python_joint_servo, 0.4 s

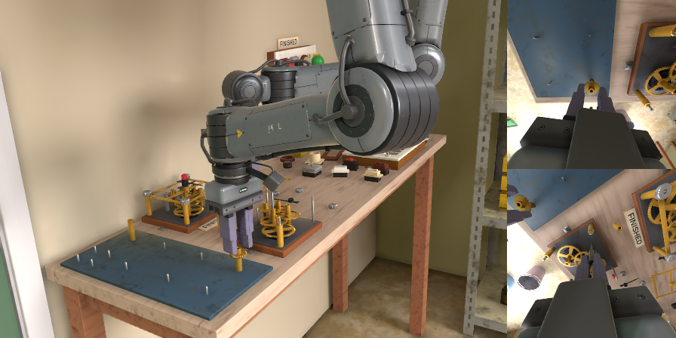R joints 1 -1 -41 91 -15 -92 -16, 328 30 102, 0 0 -100, 95 -32 0, 10. L joints -23 11 -13 107 -33 -81 37, 256 174 56, 0 0 -100, -21 -98 0, 27. Torso joints 652. Base. Camera -260 836 455, 55 -78 -30, -82 -56 -6
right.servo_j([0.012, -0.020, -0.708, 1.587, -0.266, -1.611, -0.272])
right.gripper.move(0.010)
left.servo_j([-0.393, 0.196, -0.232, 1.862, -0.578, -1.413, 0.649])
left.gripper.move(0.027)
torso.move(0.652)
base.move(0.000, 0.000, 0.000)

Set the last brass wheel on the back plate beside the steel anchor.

right.servo_j([0.029, -0.009, -0.729, 1.507, -0.257, -1.534, -0.261])
right.gripper.move(0.000)
left.servo_j([-0.385, 0.210, -0.248, 1.843, -0.566, -1.394, 0.656])
left.gripper.move(0.001)
